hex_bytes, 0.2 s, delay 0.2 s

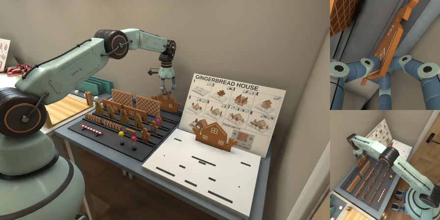R 11 438 1003, 0 100 -1, 50 1 87, 15, tips 0 -16 146, 12 7 146, -14 8 146. Base. Camera 573, 0 49 87, 100 -1 0

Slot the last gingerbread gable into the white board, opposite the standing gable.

80280380480A7FE809F2E8008067ED7DD7E97E28307D97E1800800800
